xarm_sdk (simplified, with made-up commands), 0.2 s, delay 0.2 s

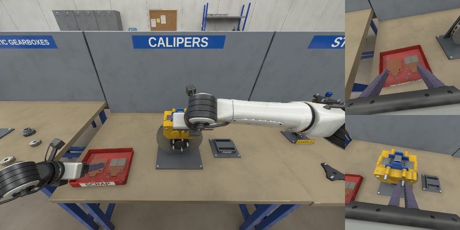R 555 -83 1024, 63 -3 -78, -4 -100 0, 12. L 495 348 886, 64 -3 -76, -4 -100 0, 98. Base. Camera 156 -3 1377, 82 -3 -57, -3 -100 0
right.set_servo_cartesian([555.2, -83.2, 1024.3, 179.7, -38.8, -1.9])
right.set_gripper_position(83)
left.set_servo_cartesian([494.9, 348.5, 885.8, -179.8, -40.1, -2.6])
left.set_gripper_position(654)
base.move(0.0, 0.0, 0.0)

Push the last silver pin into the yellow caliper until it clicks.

right.set_servo_cartesian([580.8, -84.2, 1025.3, 179.9, -40.0, -2.0])
right.set_gripper_position(3)
left.set_servo_cartesian([496.2, 348.5, 884.7, -179.9, -40.0, -2.5])
